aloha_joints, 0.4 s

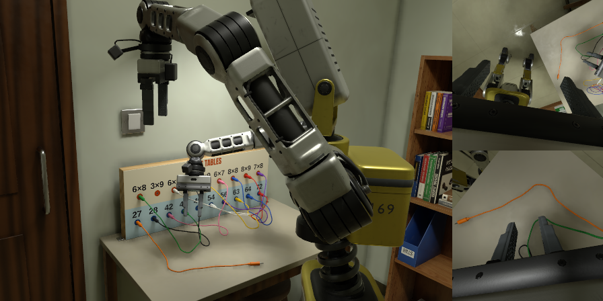R joints 37 80 -49 96 109 -76 -87, 372 -368 150, -4 47 -88, 100 8 0, 34. L joints 144 -4 -116 59 -30 98 -125, 401 -42 523, 0 0 -100, 0 -100 0, 110. Torso joints 463. Base. Camera 176 805 668, 8 -97 -25, -100 -9 3
[2.521, -0.076, -2.032, 1.031, -0.522, 1.718, -2.190, 1.00, 0.640, 1.396, -0.855, 1.672, 1.907, -1.328, -1.524, 0.31, 0.463, 0.000, 0.000, 0.000]

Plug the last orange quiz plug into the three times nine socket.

[2.521, -0.076, -2.032, 1.032, -0.522, 1.717, -2.190, 1.00, 0.708, 1.340, -0.932, 1.705, 1.830, -1.543, -1.910, 0.31, 0.464, 0.000, 0.000, 0.000]
